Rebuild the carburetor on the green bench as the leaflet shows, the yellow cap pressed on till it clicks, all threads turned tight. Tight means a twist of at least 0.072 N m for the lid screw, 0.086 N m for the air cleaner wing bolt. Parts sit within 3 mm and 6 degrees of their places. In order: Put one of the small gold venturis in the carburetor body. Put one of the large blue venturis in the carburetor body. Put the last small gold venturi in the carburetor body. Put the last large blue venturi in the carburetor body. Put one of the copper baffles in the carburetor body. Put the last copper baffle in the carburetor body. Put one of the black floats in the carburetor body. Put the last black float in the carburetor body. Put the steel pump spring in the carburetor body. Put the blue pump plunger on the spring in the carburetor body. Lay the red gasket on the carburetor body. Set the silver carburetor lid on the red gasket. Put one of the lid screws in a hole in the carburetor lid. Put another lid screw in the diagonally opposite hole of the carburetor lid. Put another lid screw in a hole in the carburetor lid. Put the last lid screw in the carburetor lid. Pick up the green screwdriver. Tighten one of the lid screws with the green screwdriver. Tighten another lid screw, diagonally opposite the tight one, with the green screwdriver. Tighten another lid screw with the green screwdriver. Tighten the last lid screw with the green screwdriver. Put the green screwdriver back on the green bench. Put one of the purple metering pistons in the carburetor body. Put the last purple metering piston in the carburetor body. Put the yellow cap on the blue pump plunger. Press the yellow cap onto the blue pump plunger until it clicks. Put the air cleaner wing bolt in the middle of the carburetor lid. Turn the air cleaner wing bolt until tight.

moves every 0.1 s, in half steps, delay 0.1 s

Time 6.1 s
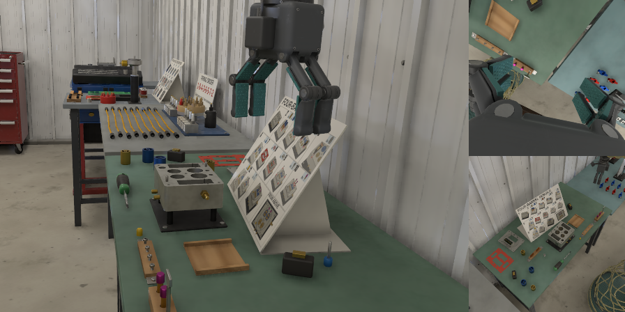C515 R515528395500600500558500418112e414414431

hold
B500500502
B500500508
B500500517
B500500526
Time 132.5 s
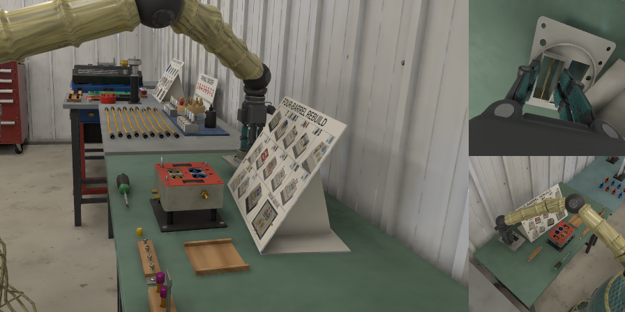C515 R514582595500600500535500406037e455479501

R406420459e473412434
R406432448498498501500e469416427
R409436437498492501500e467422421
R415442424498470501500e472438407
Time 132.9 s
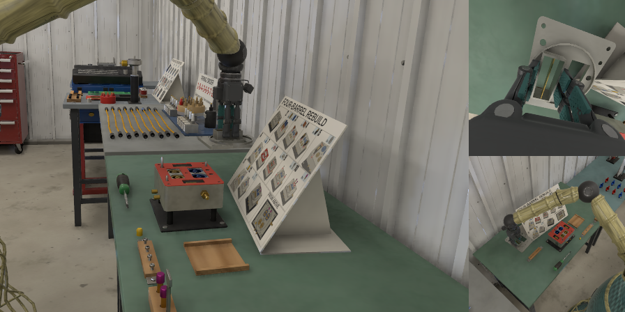C515 R494567585501600500538500407037e448461485

R423446414498448501500e478456393
R434454402499428503500e483478379
R448458394498414504500e485494370
R463464384497410502500e486512365
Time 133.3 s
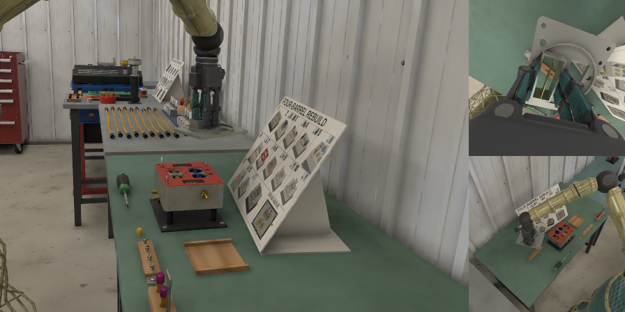C515 R480557564501600501578500437037e444454459

R477470380498410501500e485522363
R494482377499410503500e483536364
R508492377498412501500e483546371
R523510382498424501500e483552386
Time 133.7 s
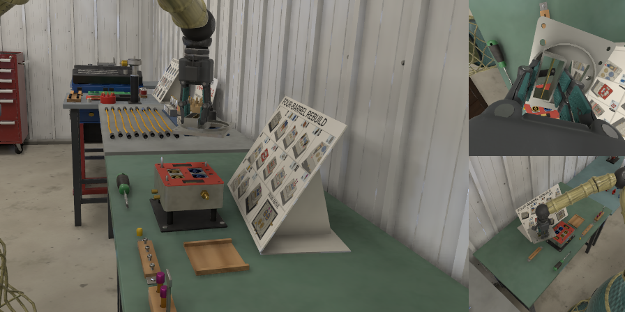C515 R478553538500600501600500500037e441462429

R529524395498440501500e484550406
R523536427498464501500e493542440
R513538461499484498500
R506524487
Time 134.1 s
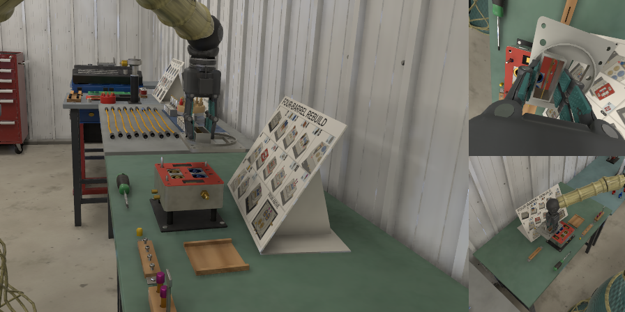C515 R483560521500600501596500529037e439471415

hold
hold
hold
hold
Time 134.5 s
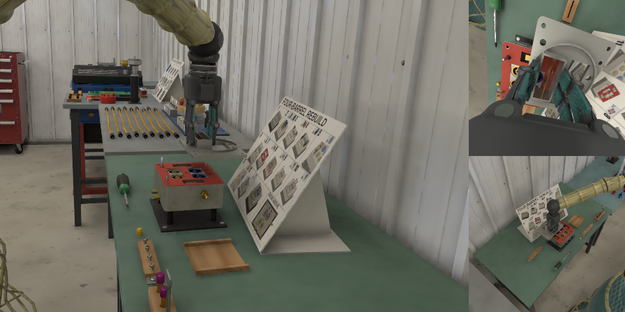C515 R483561521500600500596500530037e439471414

R485498479
R467500455
R456500438
R453502433e460522428
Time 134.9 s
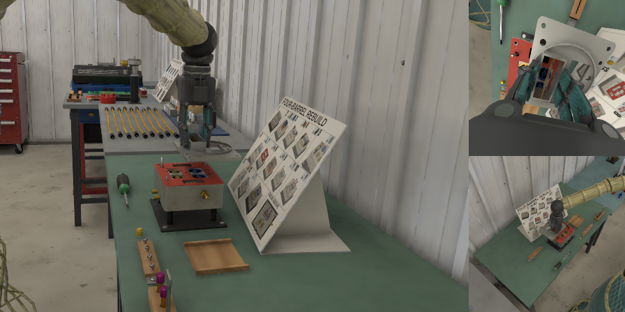C515 R477562512501600500596499530037e434472405

R461504444
R472506459
R483510477
R489518490
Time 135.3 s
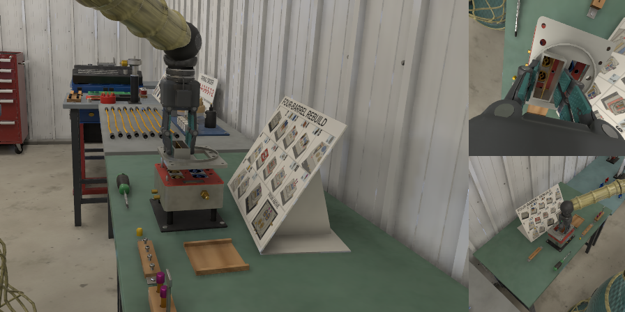C515 R471564503500600501596500530037e428476395

R495520496
R499518498
R499516498
R498514501
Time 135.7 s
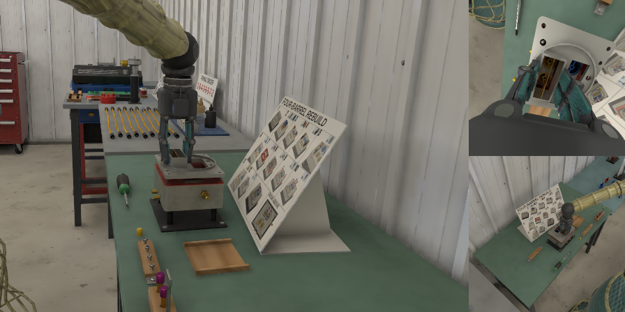C515 R470569502500600500596500530037e429478395

R499514503
R499514503
hold
R500502500500498500500
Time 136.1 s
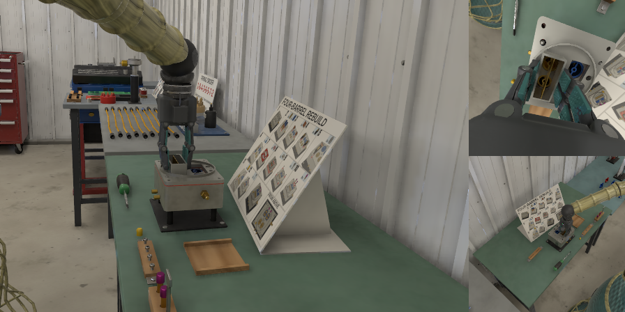C515 R470572502501600500596499530037e429478395

hold
hold
R500504500498500501510
hold
R499502503
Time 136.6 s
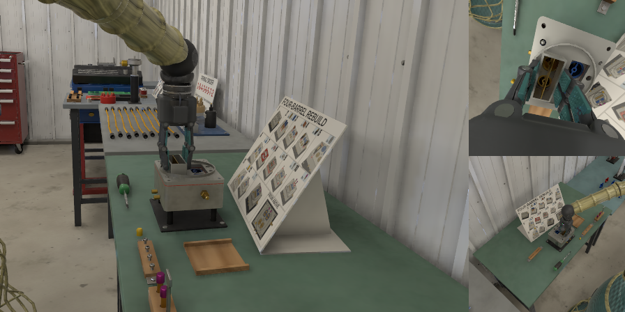C515 R470572502500600500596500530044e430478396

hold
R498500501
hold
hold
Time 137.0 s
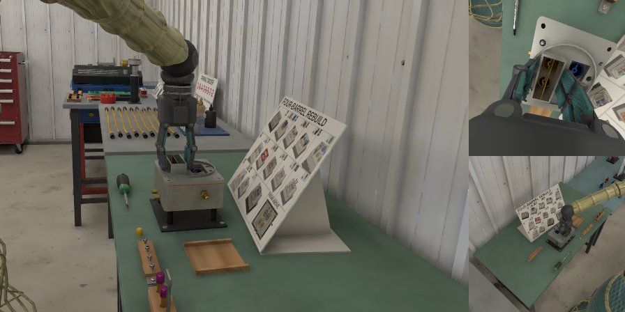C515 R470572502500600500595500530047e430478396

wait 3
R498502501
hold
hold
R500478500e494500494
R498452497500498500500e484494486
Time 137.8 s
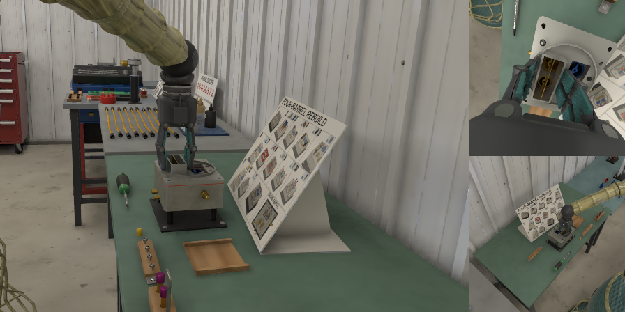C515 R470572502500600500595500530047e429478395

R490434469500496500500e464496461
R481432436500494500486e442508433
R476446404500492500500e425532410
R471468386500490500500e416560399
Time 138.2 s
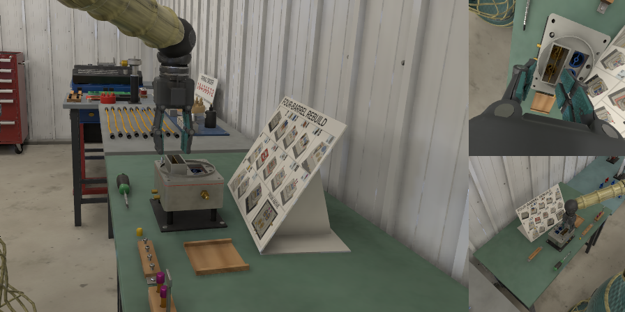C515 R467558493501600500594499533037e418481382

R470504384498488501500e418580403
R471538393498488501500
R478576415498488501500
R483604440498488501500
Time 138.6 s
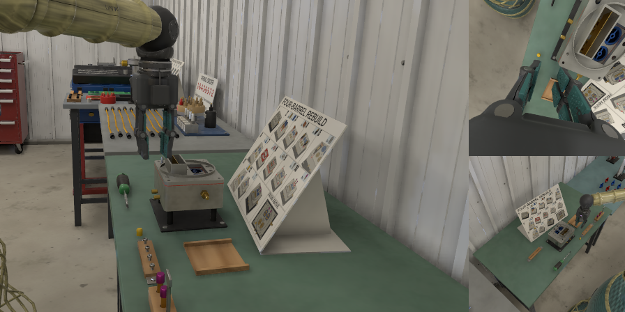C515 R461562469501600501591499541033e401500363

R488618462498488501500
R493614478498490501500
R495590489498492501500
R498562497
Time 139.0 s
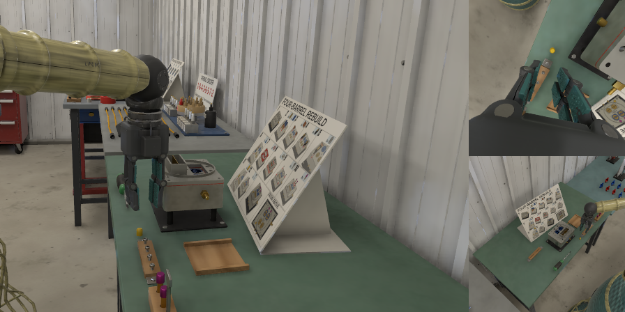C515 R459586461499600500588500548033e399509360

R498530501e506514501
Re503510501
R499500503
hold
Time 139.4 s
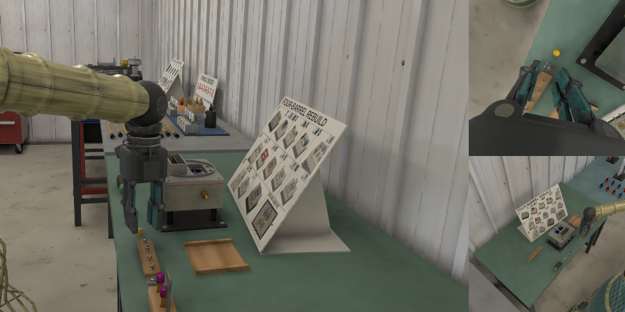C515 R459592461499600500587500549033e400510360

R499500503499500498484
R500510500
R497522499
R497526499
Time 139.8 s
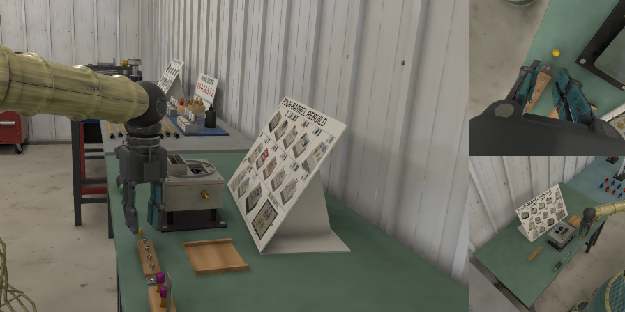C515 R459594461500600500587500549033e400510360

R500520500
R501510502
hold
hold
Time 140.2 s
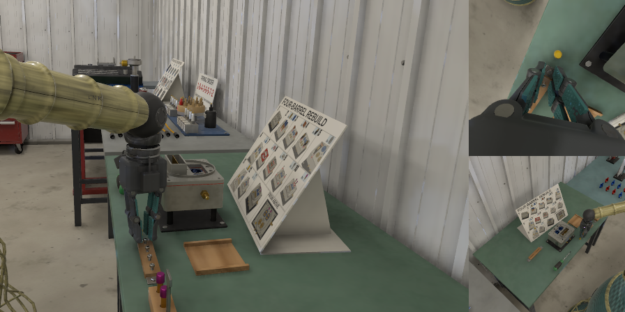C515 R459598461500600500587500549017e401510361

R498498501500500500483
hold
hold
hold
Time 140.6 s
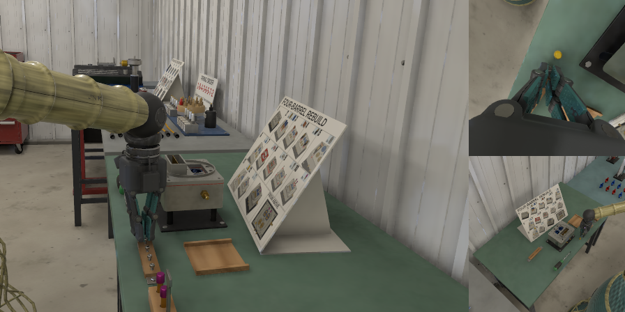C515 R459598461500600500587500549008e401510361

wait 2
R499474503
R500444507500496500500
R496418528500486500500
R493406554500474500500
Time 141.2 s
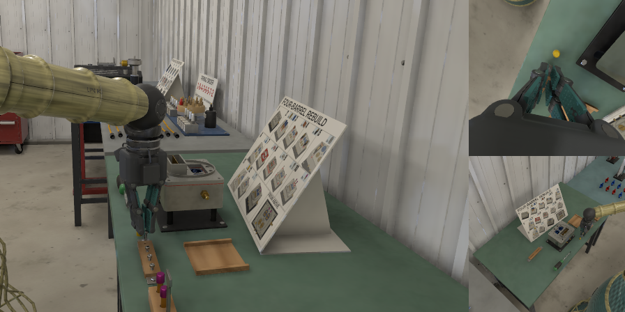C515 R459590462500600500586500551008e401507361

R493408582498466501500
R490420601499462503500e565414566
R488434609501460502500e567418576
R488446613501458502500e567420585
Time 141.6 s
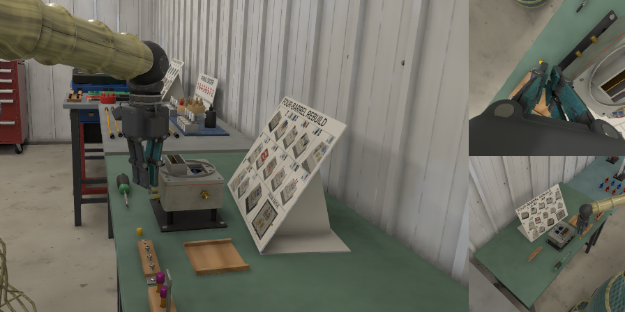C515 R457571481500600499570500572008e413489375

R488454621501458502500e572424596
R490464627501458502500
R489484622503462501500
R489504611503470501500e561464598
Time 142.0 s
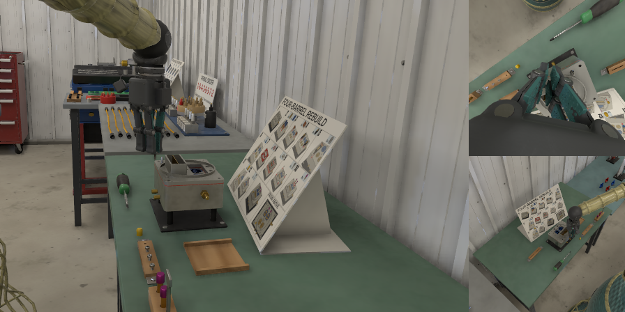C515 R455561507500600499544501590008e429473397

R493524573503482501500e547492567
R498538534e528508534
R499530510
R499512503502500499500
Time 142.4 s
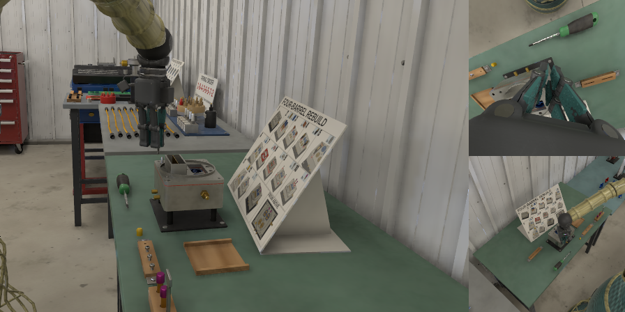C515 R453567520499600499534501594008e436473408

hold
hold
R499500498
R499502498
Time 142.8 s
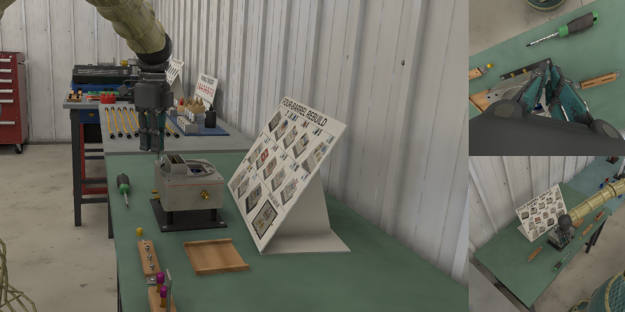C515 R453567520500600500534500594008e436473408

R498508501
R498514501
R500516500
R500516500
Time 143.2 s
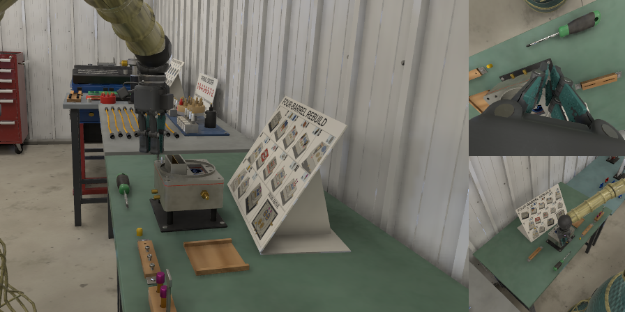C515 R453570520500600500534500594008e436473408

hold
hold
hold
hold
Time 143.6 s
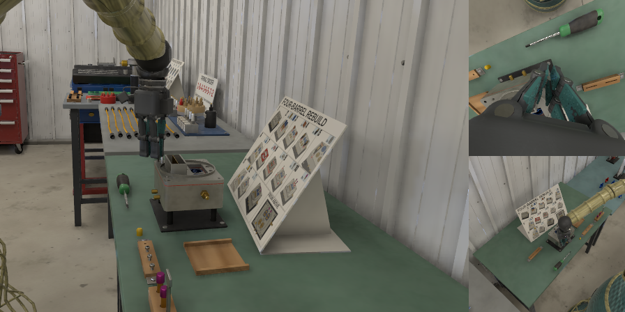C515 R453571520500600500534500594008e437474408

R500510500
R498518501
R498514501
hold
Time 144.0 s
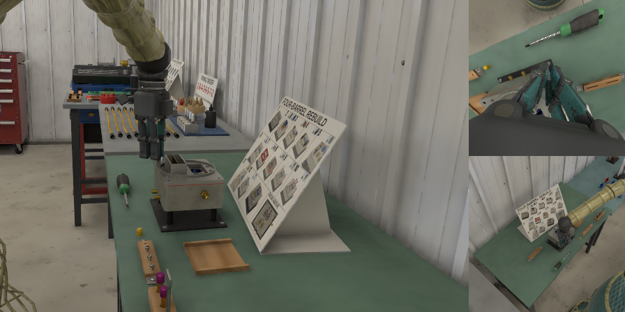C515 R453572520501600500534500594008e437473409

hold
R501510502
R501508502
hold
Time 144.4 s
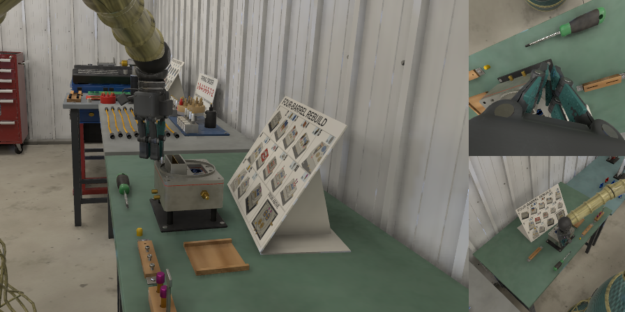C515 R453572520501600499534500594008e437474409

R499508503
hold
R497508502
R497508499
hold
R499508498
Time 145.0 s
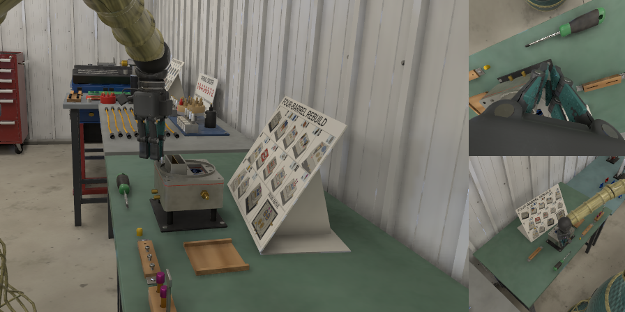C515 R453572520501600500534500594008e437473409

R502508499
Re504512495
R503508501
hold
